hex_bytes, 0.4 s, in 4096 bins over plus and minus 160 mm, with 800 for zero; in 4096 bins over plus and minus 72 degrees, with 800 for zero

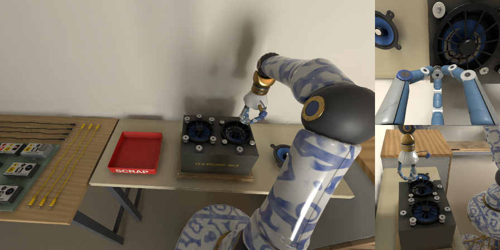R 266 497 503, 0 100 0, -85 -1 52, 19, tips 0 -17 146, 15 8 146, -15 9 146. Base. Camera 711, 0 73 69, 100 0 0

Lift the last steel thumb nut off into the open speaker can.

7F57FF7FD801809265F888008008007FD8107F6800800800800800800
